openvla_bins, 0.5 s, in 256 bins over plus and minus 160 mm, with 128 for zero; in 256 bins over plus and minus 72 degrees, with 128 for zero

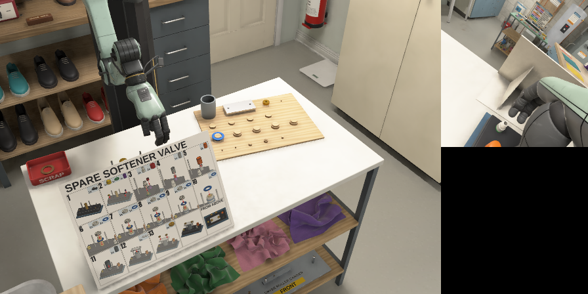R -200 -43 1367, 1 75 66, 47 58 -67, 53, tips 19 20 149, 31 92 150, 8 92 150, -13 49 79. Base. Camera 1042, -1 -75 -66

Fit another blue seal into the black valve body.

195 117 198 128 128 128 118 128 128 128 128 128 128 128 128 128 128 128 128 128 128 128
